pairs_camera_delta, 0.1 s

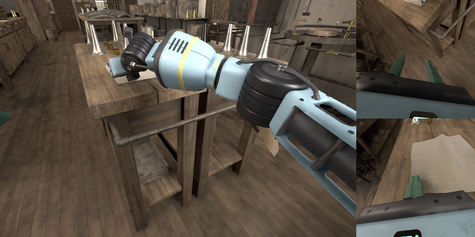R -201 -163 602, -52 2 86, 80 -35 49, 0. L -252 -22 209, -22 13 97, 73 68 7, 54. Camera 1080, 0 -83 -55

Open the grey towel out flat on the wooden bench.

R: position x=+0 y=+4 z=+3 grip=+1 | L: position x=+0 y=+0 z=+0 rotation rx=+0.0 ry=+0.0 rz=+0.1
